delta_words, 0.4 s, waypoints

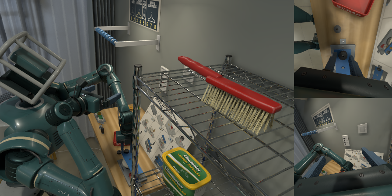R -141 350 689, 47 7 88, 88 0 -47, 110. L -67 771 835, 0 100 -2, 98 0 20, 36. Base. Camera 850, 2 47 88, 100 -5 0

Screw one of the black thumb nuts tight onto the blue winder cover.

R right 0 L right 0 tipaway 0 close 36 B500500500
